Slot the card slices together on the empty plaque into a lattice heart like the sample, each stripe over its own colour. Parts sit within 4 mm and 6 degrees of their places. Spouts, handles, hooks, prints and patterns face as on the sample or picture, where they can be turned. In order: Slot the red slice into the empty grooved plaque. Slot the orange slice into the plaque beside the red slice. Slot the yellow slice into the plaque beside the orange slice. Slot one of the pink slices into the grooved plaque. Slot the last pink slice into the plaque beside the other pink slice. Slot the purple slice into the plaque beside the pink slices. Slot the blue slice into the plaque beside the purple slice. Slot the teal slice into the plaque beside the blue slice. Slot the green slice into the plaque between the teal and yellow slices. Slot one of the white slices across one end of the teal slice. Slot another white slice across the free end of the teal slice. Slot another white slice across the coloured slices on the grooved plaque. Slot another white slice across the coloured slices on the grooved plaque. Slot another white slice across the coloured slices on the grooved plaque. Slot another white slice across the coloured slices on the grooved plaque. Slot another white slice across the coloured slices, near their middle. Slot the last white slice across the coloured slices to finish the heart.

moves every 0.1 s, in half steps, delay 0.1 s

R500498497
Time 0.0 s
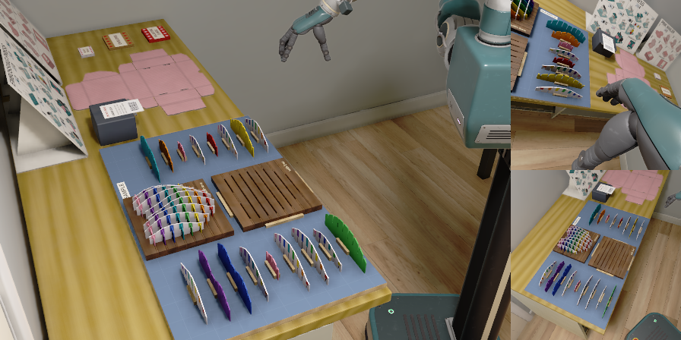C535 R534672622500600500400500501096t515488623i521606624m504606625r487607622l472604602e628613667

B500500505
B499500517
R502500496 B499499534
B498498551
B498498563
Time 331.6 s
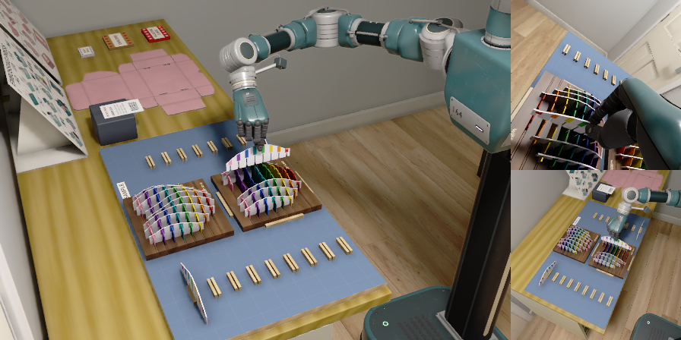C535 R503697553503600491528491405000t515538624i517550625m506545562r490543556l478542551e549656636

R503500497
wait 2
R502500499
R502502499
R502506499
R504508499
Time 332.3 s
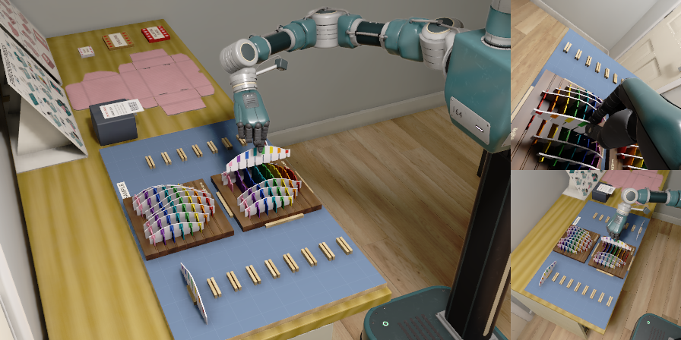C535 R503698552503600493528493404000t515538624i517550625m506545562r490543556l478542551e548656636

R504508499
R503508500
R502506499
hold
hold
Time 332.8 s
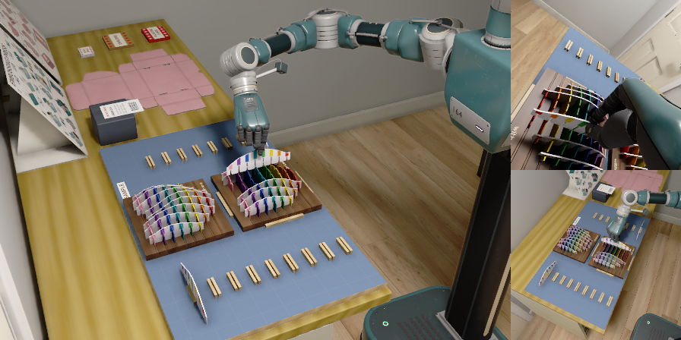C535 R503700552503600493528493404000t515538624i517550625m506545562r490543556l478542551e548657636

hold
R504500499
R502504499497500500500
R502508499
R502508499
R504506499
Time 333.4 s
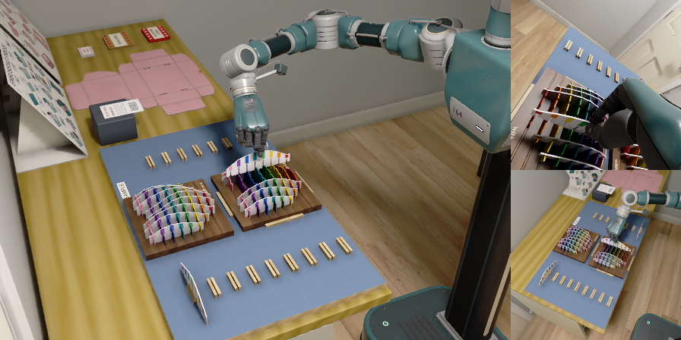C535 R503701552503600492528491405000t515538624i517550625m506545562r490543556l478542551e549658636

R504506499
R504506499
R502508499t502511496
R502506499
R502506499
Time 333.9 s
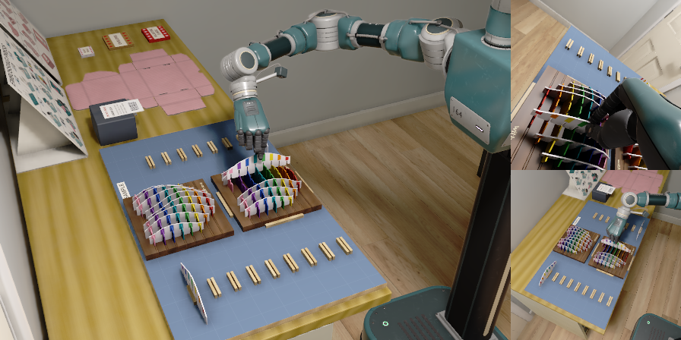C535 R503704552503600492528491405000t515538624i517550625m506545562r490543556l478542551e549658636

R503504497t502509497i501495498
hold
hold
R503500500
hold
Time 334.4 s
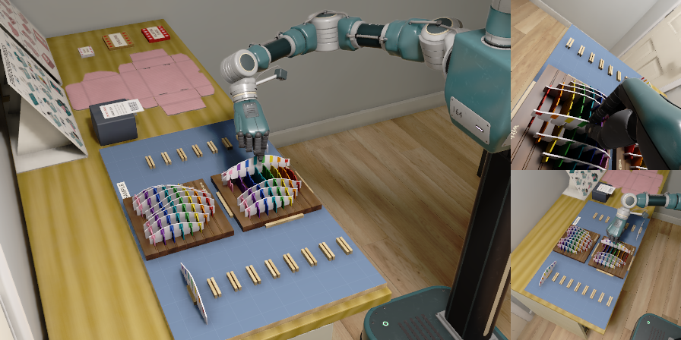C535 R503705552503600492528491405000t515538624i517550625m506545562r490543556l478542551e549659636

R503498500502498499500
hold
R502496499502500499500
R500496500502500499500
hold
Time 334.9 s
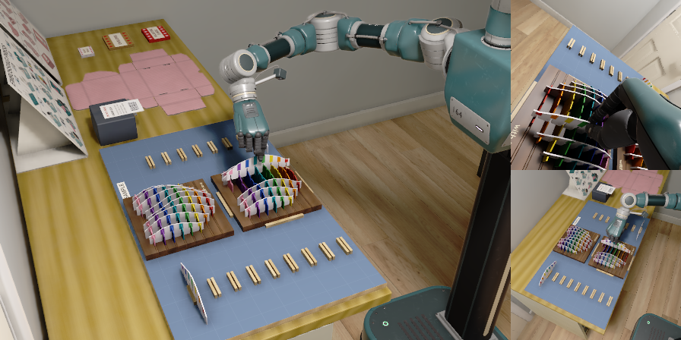C535 R503704552504600493529492405000t515538624i517550625m506545562r490543556l478542551e548659635

hold
hold
hold
R504502499
R504504499
R503504500
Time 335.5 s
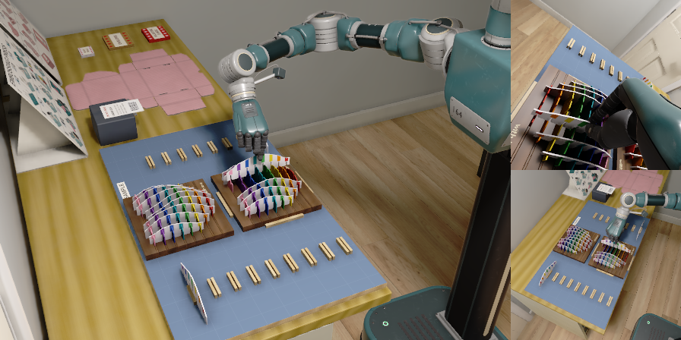C535 R503704552504600493529492405000t515538624i517550625m506545562r490543556l478542551e548659635

hold
R502498499
hold
hold
hold
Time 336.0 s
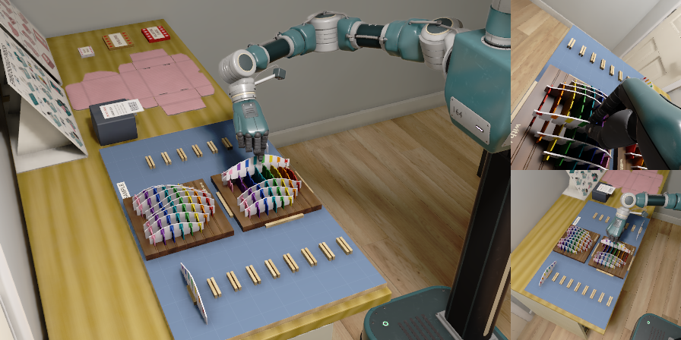C535 R503705552504600493529492405000t515538624i517550625m506545562r490543556l478542551e548659635

hold
hold
R503498500499500498500
R503496500
R503494500500502497500
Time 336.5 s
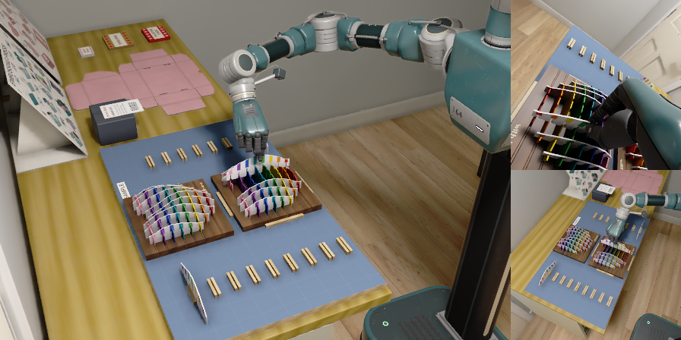C535 R503705552505600493529492405000t515538624i517550625m506545562r490543556l478542551e548659635

R504492499
hold
hold
R502498499
hold
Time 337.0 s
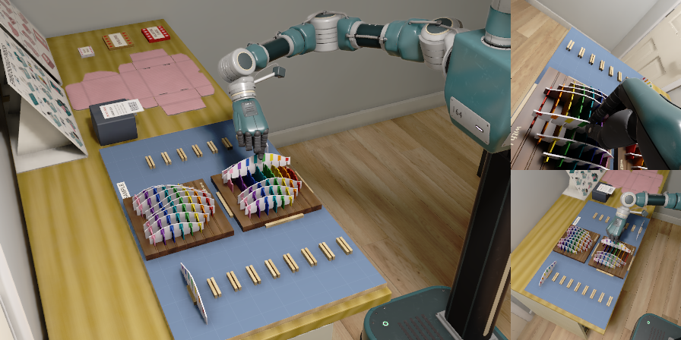C535 R503704552506600493528491405000t515538624i517550625m506545562r490543556l478542551e548659635

hold
R503500500497496500500
R501500502496492498500
R501500502495492497500
R500500500495494497500
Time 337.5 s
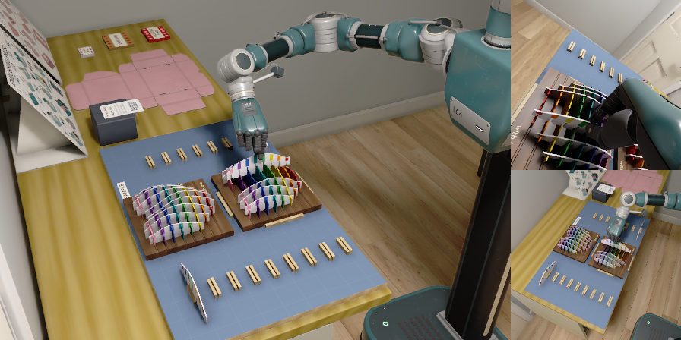C535 R503704553507599491531490405000t515538624i517550625m506545562r490543556l478542551e548659634

R502500499497496500500
hold
hold
R503500497503504500500
R503500497504508502500
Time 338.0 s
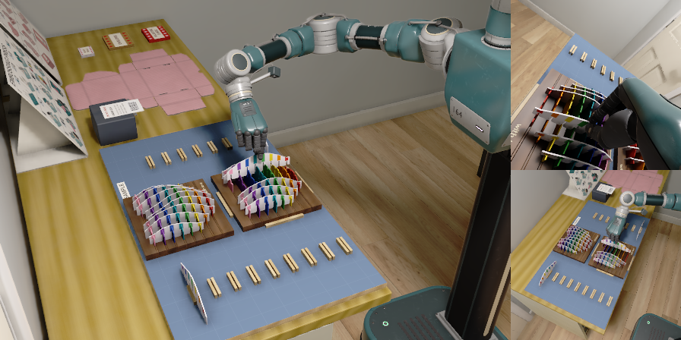C535 R503704553508599489534487407000t515538624i517550625m506545562r490543556l478542551e547660634

R503502497505508503500
R503502497505506503500
R502502496504504502500
hold
hold
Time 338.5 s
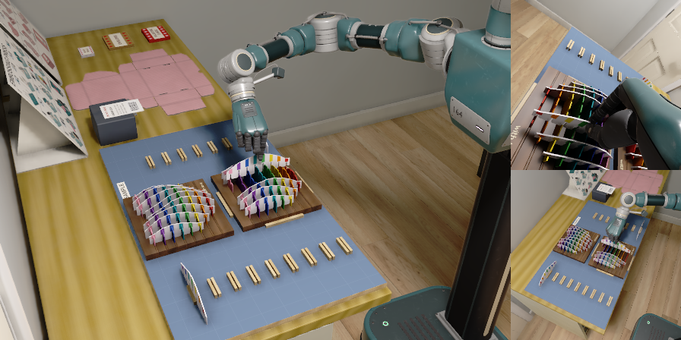C535 R503704552506600493528491405000t515538624i517550625m506545562r490543556l478542551e548659634

R503500500
Rt501507498i500497499
Rt500503499i500499500
Rt500499500i500501500
Rt500499500
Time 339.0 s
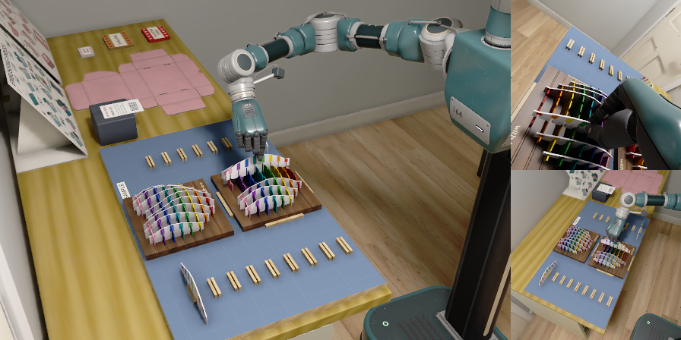C535 R503704552506600493528491404000t515538624i517550625m506545562r490543556l478542551e548659634

Rt501498500i500502501
Rt500498500i499504501
Rt501495500i499509502m500500502r500499501l500499501
Rt500495500i498516502m500499506r500499502
Rt500497500i499509500m500498507r500498506l501498505
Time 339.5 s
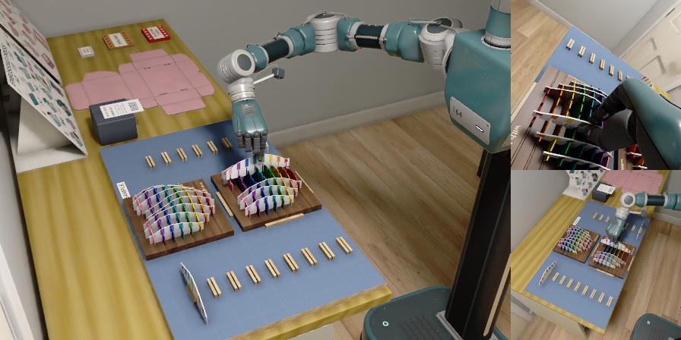C535 R503704552506600493528491404000t515534624i517552626m506545563r490543556l478542551e548659634

Rt499501500i499505499m500499507r500499505l500499504
Rt500503500i500499498m500500506l501498504
Rt500504500m500500502r500500502l501498503
Rm500500502r500500502l501499503
Rm500500502r500500502
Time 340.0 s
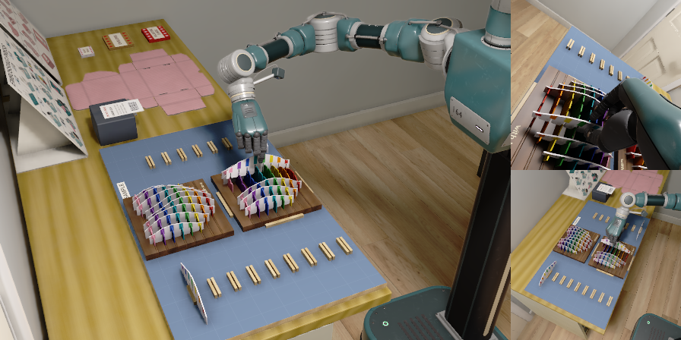C535 R503704552506600493528491404003t515533624i516559626m506543573r490541562l479539556e548659635

Rr500500502
Rr500500502l500500501
Rr500500502
Rl500501501
R500500500
R497500500
R489502496
R481502489
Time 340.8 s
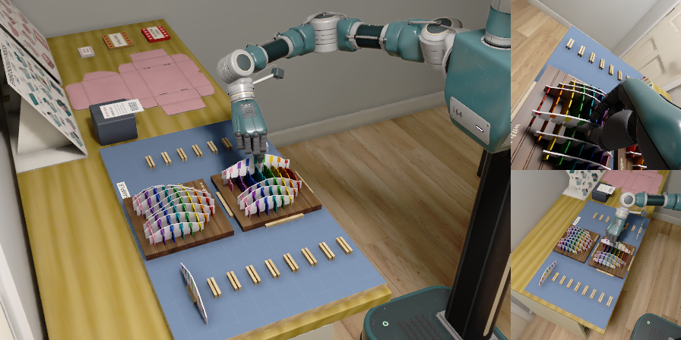C535 R502705553506600493528491404002t515535624i516559626m506543574r490541566l479539559e548659634

R472504484
R465504482
R469504484
R477504488
R489502493
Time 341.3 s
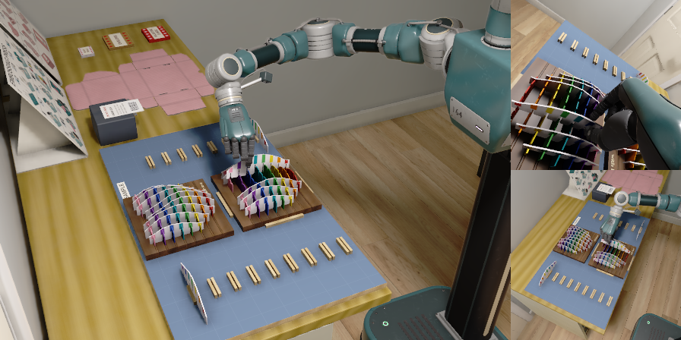C535 R494706549506600493528491405002t515535624i516559626m506543574r490541566l479539560e543661628

hold
hold
R506494501496500511500
R508490501492500519500t499503500i500497500
R510492502t500505500i501495500
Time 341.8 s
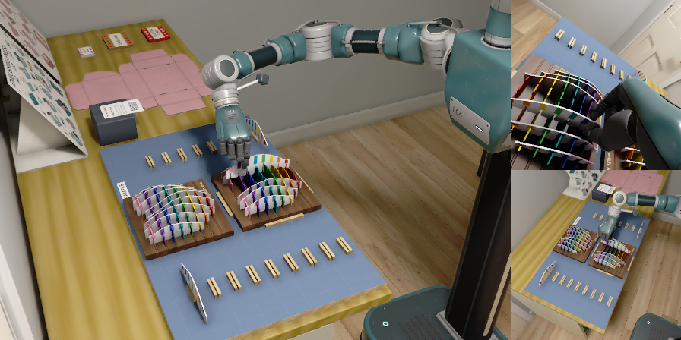C535 R493706548504600492529491405002t515535624i516559626m506543574r490541566l479539560e543661627

R506498501497500505500t500505500i501494500
Rt500505500i501494500
Rt500502500
Rt501507497i501493497m500500499r500500499l500500499
R504498499t501513494i502487494m500500497r500500497l500500497
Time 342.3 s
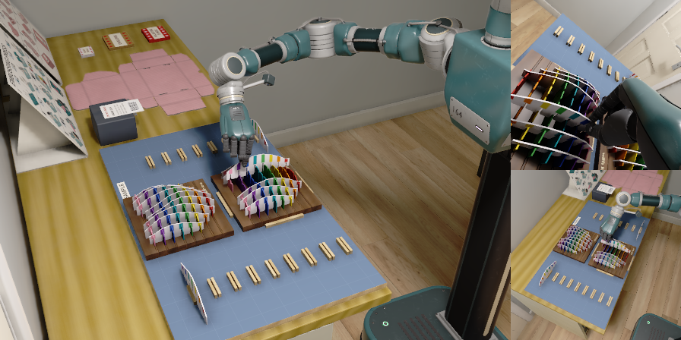C535 R493705549497599489529490405000t515539625i517554626m506543574r490541566l479539560e545661630

Rt502518492i503484492l501500497
Rt502516493m500500497r500500497
Rt502515494m500500497r500500497l501501498
R502500499502500499500m500500497l501500498
R502502499503500495500m500500497r500500497l500500498
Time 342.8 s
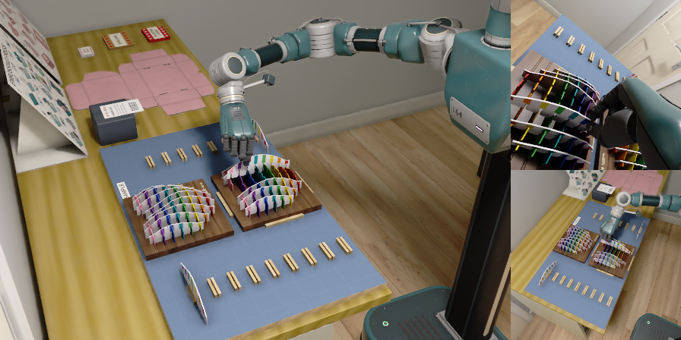C535 R493705549497599488529490405000t516541623i520552625m506543570r490541562l479540556e545661630

R502502499502500493500m500500497l500500498
R502504499502500493500m500500497r500501497l500500498
R502504499503500495500
R502502499503500495500m500500497r500501498l500501498
R502502499
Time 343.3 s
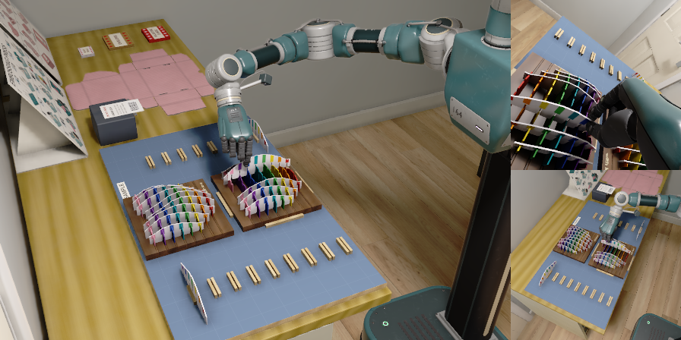C535 R493706549502600491528490405000t516541623i520552625m507543566r490541558l479540553e544662628

R502502499502500499500t502515495m500501498r499501498
hold
hold
Rt503515494m500501499r500501499l500501499
hold
R504500499
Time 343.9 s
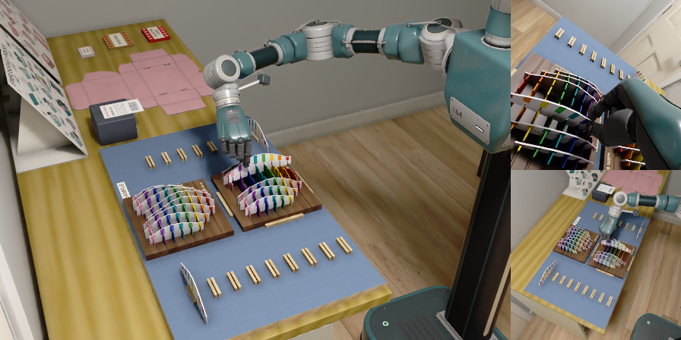C535 R493706548504600492528491405000t516542624i520553625m506545563r490543556l478541551e543662627

R506500501
R506500501498498501500
R507500502
R507500502500498503500
hold
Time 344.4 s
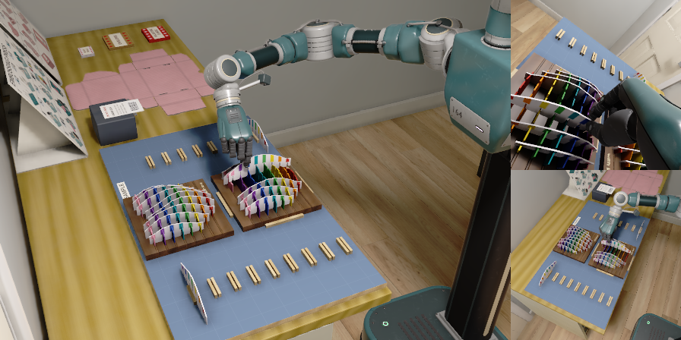C535 R493706549503600491529490405000t516542624i520553625m506545562r490543556l478542551e543662628

R504502499
hold
Rt504514494i500483492
hold
hold
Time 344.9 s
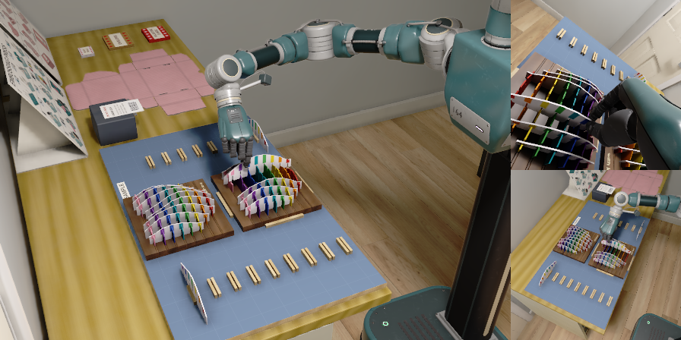C535 R493707549503600491530491405000t516541624i517553625m506545562r490543556l478542551e544662628

Ri503485494
hold
hold
R503500497
R503502497i501483493
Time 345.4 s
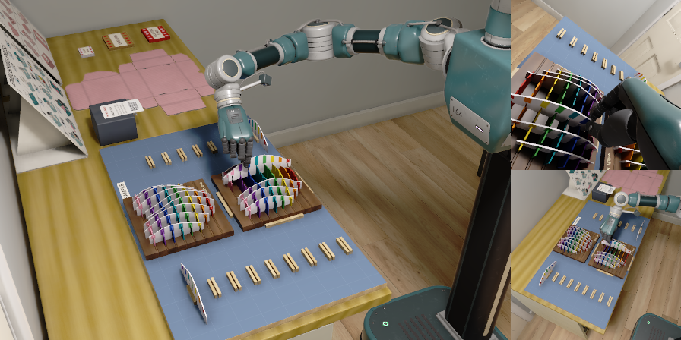C535 R493707549503600491530491405000t517542624i519553625m507545562r490543556l478542551e544662628

R502502499
R502502499
R502502499i503485493e500496500
R503502497
R502502499
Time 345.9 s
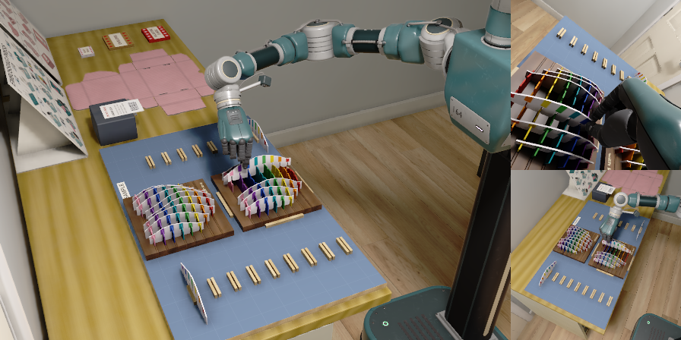C535 R493707549503600491530491405000t516541624i517552625m507545562r490543556l478542551e543662628

R504504499
R503504500
R503504500
R504498499
R504498499
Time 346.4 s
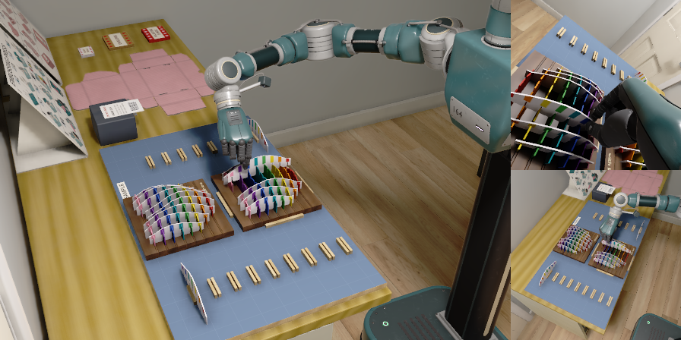C535 R493708549503600491530491405000t517541624i518553625m507545562r490543556l478542551e543662628

hold
hold
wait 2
R502496499
R502496499500500503500
R500494497499500506500
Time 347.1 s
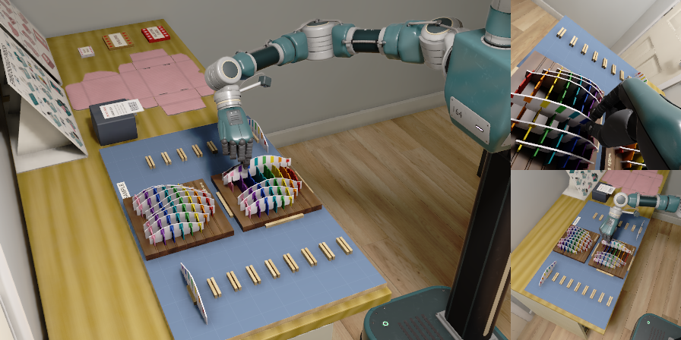C535 R493707549503600491530491405000t517541624i518553625m507545562r490543556l478542551e543661628

hold
R502496499
hold
hold
hold
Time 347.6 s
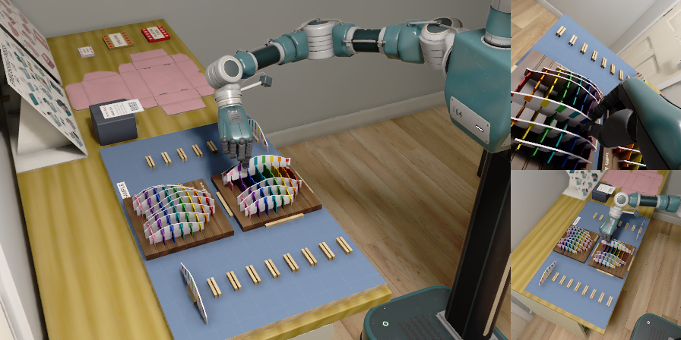C535 R493707548500600491530491405000t517541624i518552625m507545562r490543556l478542551e544661628

R503498500498502501500
R501498502496502501500
R500500500496500501500
hold
R502502499
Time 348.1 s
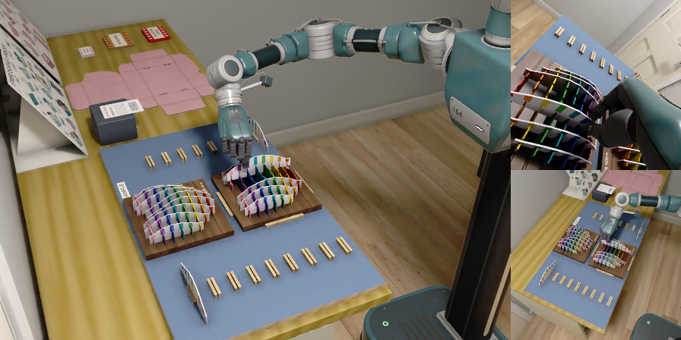C535 R493707549500599489529489405000t517541624i518553625m507545562r490543556l478542551e544662629

hold
R503502500
R504502499
hold
R503502500
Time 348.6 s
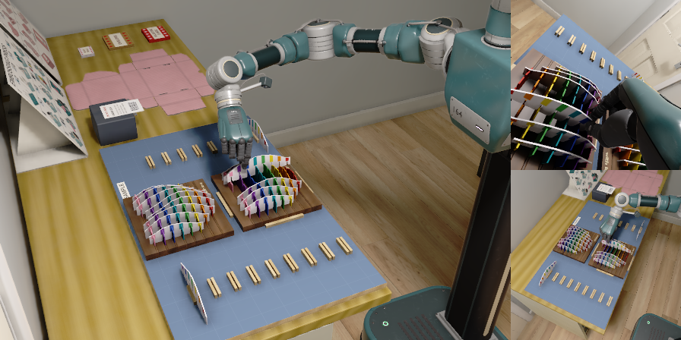C535 R493708549500599489529489405000t517541624i518552625m507545562r490543556l478542551e544662629

R502502499
R502504499
hold
R504504499
hold
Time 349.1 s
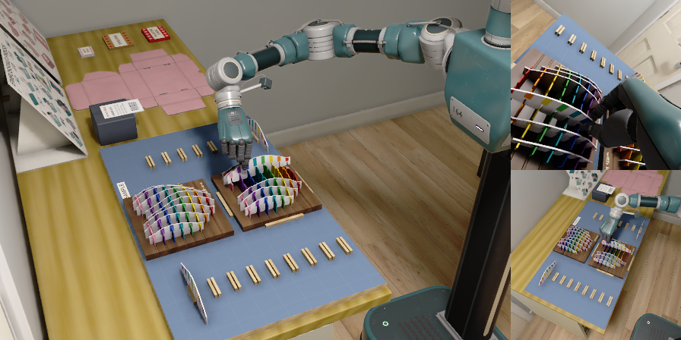C535 R492708549500599489529489405000t517541624i518553625m507545562r490543556l478542551e544662629

hold
hold
R502498499502500499500
R502496499
R502496499502500499500
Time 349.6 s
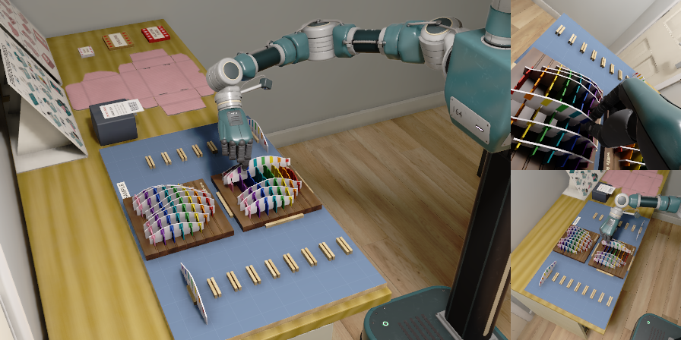C535 R493708549500599489529489405000t517541624i518553625m507545562r490543556l478542551e544662628

hold
hold
hold
Rt502507498i501492497
Rt500501500i500499500
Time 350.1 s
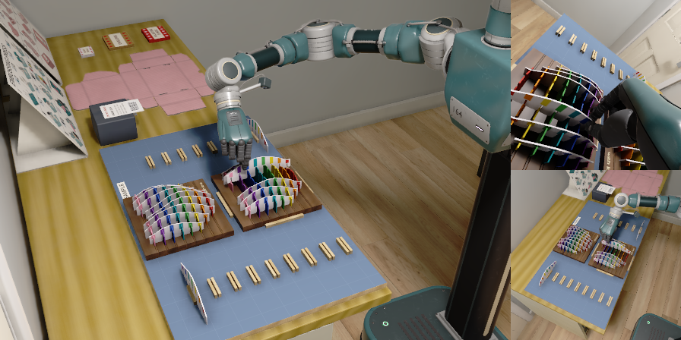C535 R493708549501599490529490405000t517541624i518553625m507545562r490543556l478542551e544662628

Rt500499500i500501500
Rt500499500i499502500
Rt500498499i500502499
Rt500498500
hold
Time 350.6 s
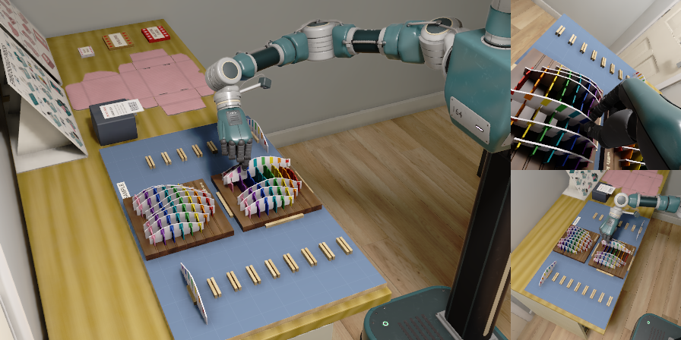C535 R493708549501599490529490405000t517539624i518555625m507545562r490543556l478542551e544662628

Ri499502500m500499502r500499502l500499501
Rt499498500m500499507r500499504l500498504
Ri498502500m500499508r500497504l501498506
Rt499498500m500499507r500500505l500500504
Ri499501501m500500505r500499503l501500502
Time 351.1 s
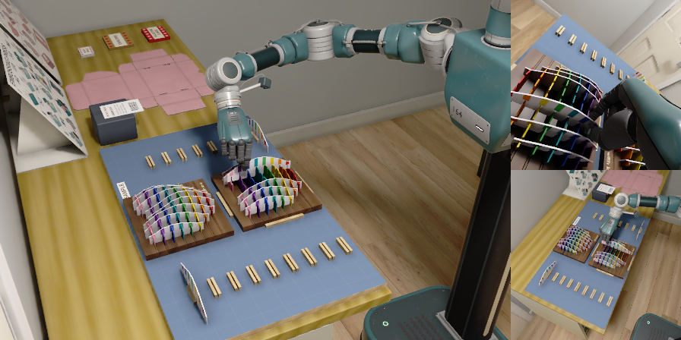C535 R493708549501599490529490405000t516536624i517557625m507544568r490541559l478540554e544662628

Rm500500502l500500502
Rm500500502r500500502
R504496499r500500502l500500502
R513492503502500499500r500500502
R523488507502500496500r500500502l501500501
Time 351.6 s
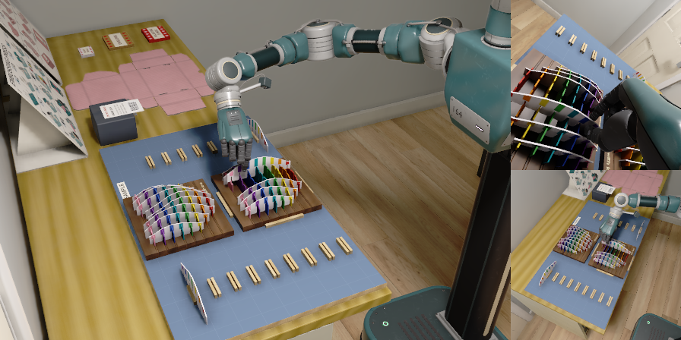C535 R493708549501599490529490405001t516535624i516559626m507543573r490541564l478540558e544662628

R532488511503500495500m500500501r500500502
R537490514503502495500
R537494514503500495500l500499501
R531496513503500495500
R521498506
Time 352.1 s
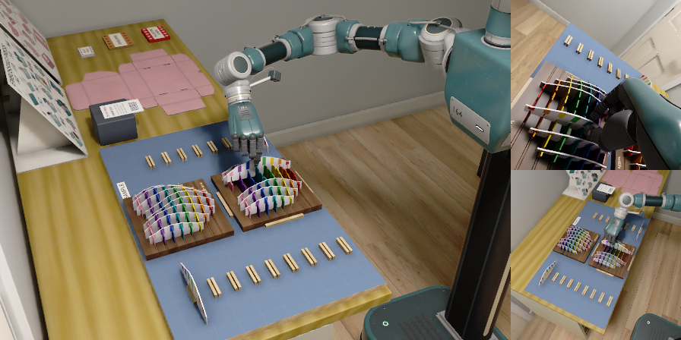C535 R501706552505600492529491405001t516535624i516559626m507543574r490540566l479539559e547660633

hold
hold
hold
R507500499499500506500
R511500501496500511500t499501501i500496500
Rt499504501i500494500
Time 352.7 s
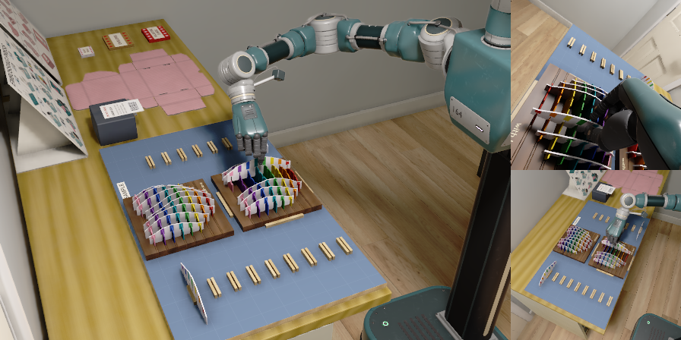C535 R503706553504600493529492405001t516535624i516558626m507543574r490540566l478539560e548660635

R506498501t500504500i501493499
Rt500506499
Ri501495499
Rt501510497i502490497m500500498r500500499l501500499
Rt502515494i503484493m500500497r500500497l501500497
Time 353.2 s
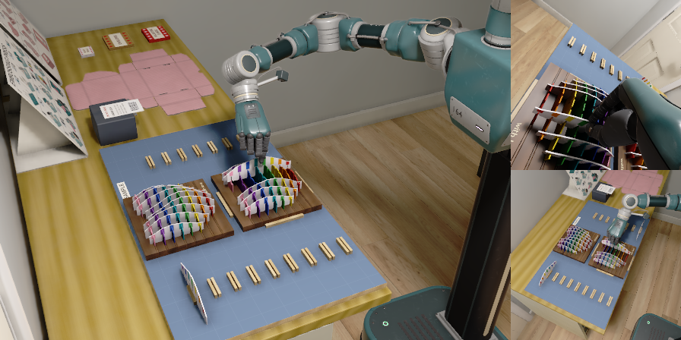C535 R503706553502600491529491405000t515539625i517553626m507543574r490540566l478539560e550660637

Rt502518493i503482492m500500497
Rm500500497r500500497
Rm500500497r500500497l501501497
R502498499502502499500m500500497
R499498498502504496500m500500497r500500497
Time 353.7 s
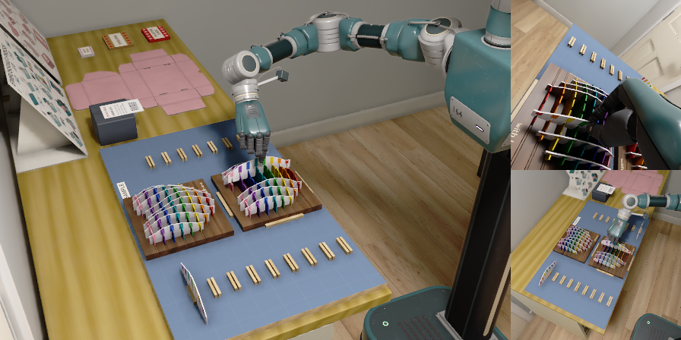C535 R503706553502600491529491405000t514540624i517551625m507543569r490540561l479539555e550660637

R497498497502504496500m500500497r500500497l500500498
R499500496502504496500
R500500497503504497500t503517494m500500497r500501497l500500498
hold
hold
